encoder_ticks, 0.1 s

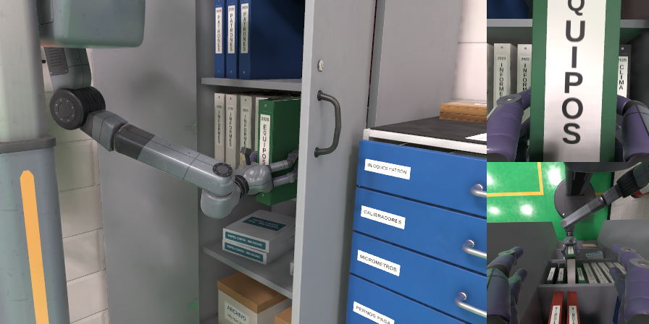R joints 2 141 33 124 -31 82 135, 356 -107 1389, 0 0 -100, 0 100 0, 151, tips 22 -87 176, 22 87 176, -22 87 176, -22 -87 176. L joints 3 2 -61 72 70 69 26, 576 -85 893, 97 3 25, 3 -100 0, 49, tips 21 39 175, 22 -29 176, -22 -29 175, -22 39 175. Torso joints 787. Camera -326 -885 1164, 66 71 -23, 74 -68 1
2066,3652,2418,3457,1691,2986,3582,151,22,-87,176,22,87,176,-22,87,176,-22,-87,176,2084,2068,1354,2872,2845,2828,2342,49,21,39,175,22,-29,176,-22,-29,175,-22,39,175,787

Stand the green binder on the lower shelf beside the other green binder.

2068,3651,2419,3459,1692,2985,3583,151,22,-87,176,22,87,176,-22,87,176,-22,-87,176,2134,2044,1369,2815,2852,2811,2367,35,22,15,169,22,6,161,-22,5,162,-22,6,166,787
